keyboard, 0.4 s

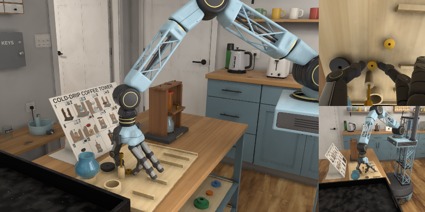R -110 525 976, 1 100 -1, 89 -2 -45, 33, tips 0 -30 176, 30 121 160, 0 26 178, -30 124 157. Camera 1358, 0 28 96, 100 -1 0

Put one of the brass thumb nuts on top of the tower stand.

> x23 thumb 0 4 0 middle 0 -5 0
